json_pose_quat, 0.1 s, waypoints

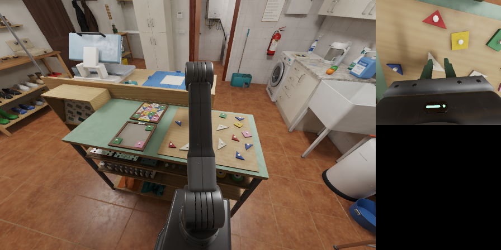R 715 79 83, 0 0 -100, 26 -97 0, 28. Base. Head 11 42. Camera -85 17 666, 73 15 -67, 20 -98 0
{"arm": {"position": [0.715, 0.079, 0.083], "rotation": [0.002, -0.992, -0.130, 0.000], "gripper": 0.028}, "base": [0.000, 0.000, 0.000], "head": [0.197, 0.732]}

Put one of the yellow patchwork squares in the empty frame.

{"arm": {"position": [0.759, 0.031, 0.075], "rotation": [0.002, -0.993, -0.115, 0.000]}, "base": [0.000, -0.001, 0.000], "head": [0.190, 0.732]}
